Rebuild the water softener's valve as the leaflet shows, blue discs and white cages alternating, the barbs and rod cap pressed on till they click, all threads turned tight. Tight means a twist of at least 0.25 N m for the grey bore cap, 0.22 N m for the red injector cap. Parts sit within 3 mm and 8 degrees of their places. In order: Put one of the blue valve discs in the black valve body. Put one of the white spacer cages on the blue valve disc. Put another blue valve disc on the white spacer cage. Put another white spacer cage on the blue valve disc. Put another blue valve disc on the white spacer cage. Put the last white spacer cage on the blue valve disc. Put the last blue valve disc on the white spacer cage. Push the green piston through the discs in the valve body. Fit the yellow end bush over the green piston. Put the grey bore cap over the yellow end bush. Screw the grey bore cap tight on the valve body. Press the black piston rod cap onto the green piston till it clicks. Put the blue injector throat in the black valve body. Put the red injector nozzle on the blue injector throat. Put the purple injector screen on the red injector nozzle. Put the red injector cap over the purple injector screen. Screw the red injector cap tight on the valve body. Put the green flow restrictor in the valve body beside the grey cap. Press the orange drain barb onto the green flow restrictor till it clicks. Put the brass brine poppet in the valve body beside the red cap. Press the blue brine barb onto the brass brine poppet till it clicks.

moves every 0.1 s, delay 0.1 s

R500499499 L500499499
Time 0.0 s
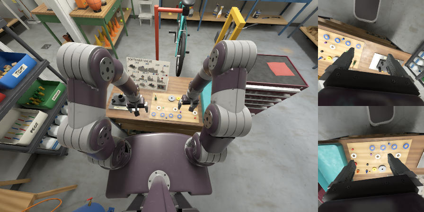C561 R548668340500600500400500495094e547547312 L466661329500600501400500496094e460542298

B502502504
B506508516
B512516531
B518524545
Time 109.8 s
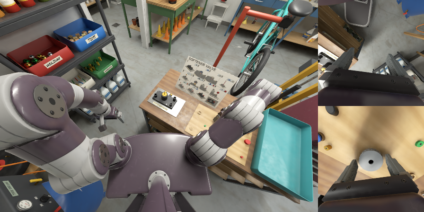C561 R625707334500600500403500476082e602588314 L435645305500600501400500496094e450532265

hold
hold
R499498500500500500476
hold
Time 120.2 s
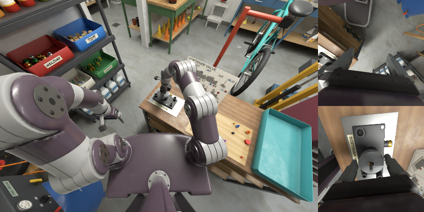C561 R511687382500600500521500598080e525581335 L436645305500600500400500496094e451532265

R501499499500440501500
R501499499501441501500
R500499499501441500500
R500499499500441500500
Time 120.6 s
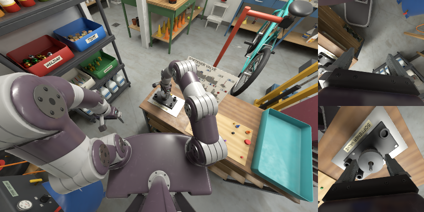C561 R511687382500600500438500578080e525580335 L436645305500600500400500496094e450532265

R500499499500441500500
R501499499500441501500
R501499499500441501500e500497503 Le500500499
R501499499501441500500
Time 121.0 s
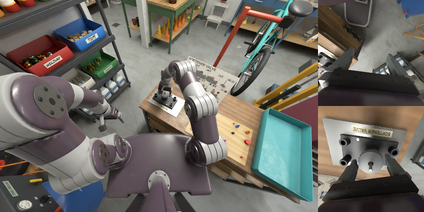C561 R512687382500600500400500501080e525580335 L436645305500600501400500496094e451532265

R500499499501441500500
R500499499500441500500
R501499499500441500500
R501499499501441500500
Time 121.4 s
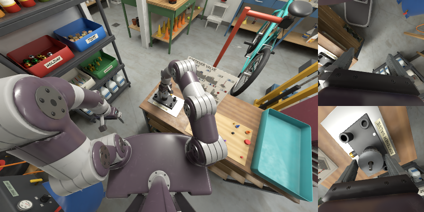C561 R512687382500600500435500424080e525580336 L436645305500600501400500496094e451533265

R501499499501441501500
R500499499500440501500
R500499499500440500500
R500499499501441500500
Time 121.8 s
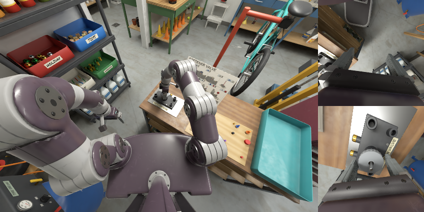C561 R511687382500600499519500402080e525581336 L436645305500600501400500496094e451533265

R501499499501441500500
R501499499501441500500
R500499499500441501500
R500499499500441501500
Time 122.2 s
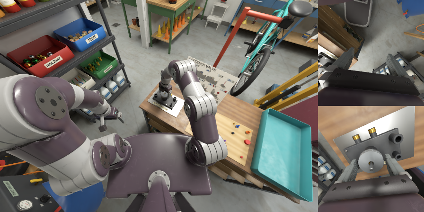C561 R511687382500600500588500452080e525581335 L436645305500600501400500496094e451533265

R501499499501445500478
R501499499501466500500
R501499499500488500500
hold
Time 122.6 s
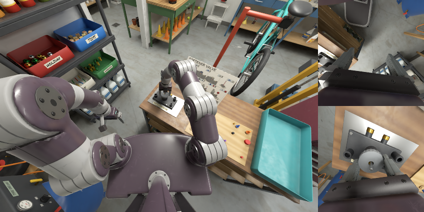C561 R512687382501600500600499503068e525580335 L436645305500600500400500496094e451533265

R500499499500504501500
R500499499500525500500
R500499499500547500500
R500499499500557500500
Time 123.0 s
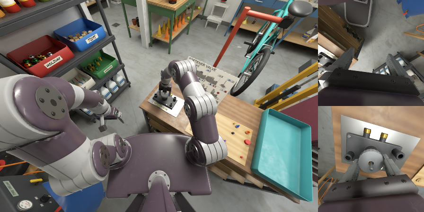C561 R512687382500600500598500478068e525580335 L436645305500600500400500496094e450533265

R500499499500559500500
R500499499500559500500
R500499499499559500500
R500499499499559500500
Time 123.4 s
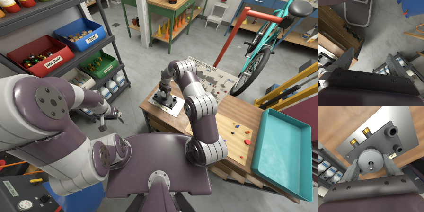C561 R511687382500600500546500411068e525580335 L436645305500600500400500496094e451533265

R500499499499559500500
R500499499499559500500
R500499499499559500500
R500499499499559500500
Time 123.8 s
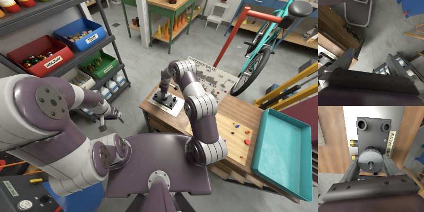C561 R511687382500600501450501413068e525580335 L436645305500600500400500496094e451533265

R500499499499559500500
R500499499499559500500
R500499499499559501500
R500499499499560501500
